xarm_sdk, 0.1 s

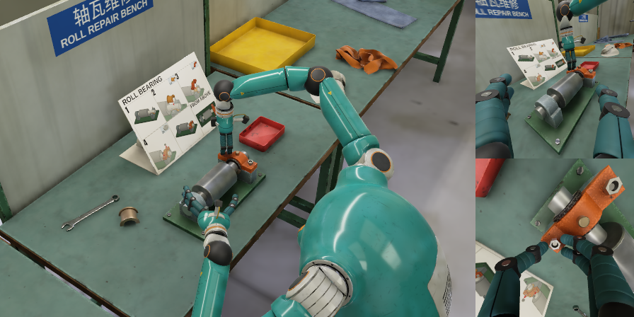R 551 -337 113, 0 0 -100, -55 84 0, 19, tips 0 -19 145, 12 17 146, -12 17 147. L 458 -25 195, 50 -87 -7, -85 -47 -23, 126, tips 0 75 145, 12 -74 147, -12 -74 147. Base. Camera -19 957 1258, 28 -71 -65, -92 -39 2
right.set_servo_cartesian([551.3, -336.6, 113.2, 180.0, 0.0, -146.8])
right.set_gripper_position(125)
right.move_thumb(0.0, -18.6, 145.2)
right.move_index(11.5, 17.0, 146.2)
right.move_middle(-11.5, 17.2, 146.6)
left.set_servo_cartesian([458.1, -24.7, 194.7, -106.6, -75.9, -134.1])
left.set_gripper_position(850)
left.move_thumb(0.0, 75.2, 145.4)
left.move_index(11.5, -74.1, 146.5)
left.move_middle(-11.5, -74.1, 146.5)
base.move(0.0, 0.0, 0.0)

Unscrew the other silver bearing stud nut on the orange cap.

right.set_servo_cartesian([550.8, -336.9, 110.4, 179.9, 0.0, -158.4])
right.set_gripper_position(124)
right.move_thumb(0.0, -18.5, 145.3)
right.move_index(11.5, 17.1, 146.2)
right.move_middle(-11.5, 17.3, 146.6)
left.set_servo_cartesian([458.1, -24.6, 194.6, -106.6, -75.9, -134.0])
base.move(-0.1, 0.0, 0.0)
